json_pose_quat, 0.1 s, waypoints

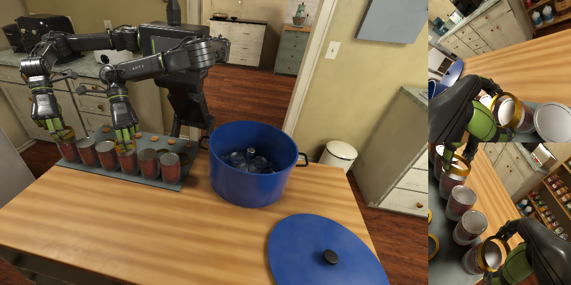R 550 -216 140, -1 0 -100, 73 68 -1, 64, tips 16 6 124, 24 85 125, 6 85 125, -10 43 56, -22 42 51. L 525 33 142, 1 1 -100, -73 -68 -1, 64, tips 15 -8 125, 23 -88 126, 6 -87 125, -10 -42 56, -22 -42 51. Base. Camera 995 482 596, -77 -21 -60, -30 95 5
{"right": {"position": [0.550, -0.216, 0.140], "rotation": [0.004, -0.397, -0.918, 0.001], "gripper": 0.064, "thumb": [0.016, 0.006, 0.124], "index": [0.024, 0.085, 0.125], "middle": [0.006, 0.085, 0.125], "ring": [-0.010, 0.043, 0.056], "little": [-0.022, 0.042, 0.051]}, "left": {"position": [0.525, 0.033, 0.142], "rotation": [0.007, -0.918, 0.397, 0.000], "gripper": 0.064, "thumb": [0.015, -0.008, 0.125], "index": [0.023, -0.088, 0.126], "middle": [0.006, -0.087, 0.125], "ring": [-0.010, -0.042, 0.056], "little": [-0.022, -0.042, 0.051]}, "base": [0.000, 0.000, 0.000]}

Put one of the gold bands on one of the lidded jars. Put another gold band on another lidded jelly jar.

{"right": {"position": [0.545, -0.213, 0.132], "rotation": [-0.049, -0.397, -0.916, -0.023], "gripper": 0.051, "thumb": [0.017, 0.032, 0.122], "index": [0.023, 0.071, 0.124], "middle": [0.006, 0.072, 0.123], "ring": [-0.011, 0.044, 0.055], "little": [-0.021, 0.041, 0.052]}, "left": {"position": [0.525, 0.027, 0.136], "rotation": [0.064, -0.916, 0.397, 0.020], "gripper": 0.050, "thumb": [0.016, -0.031, 0.122], "index": [0.023, -0.078, 0.126], "middle": [0.006, -0.073, 0.123], "ring": [-0.010, -0.043, 0.056]}}
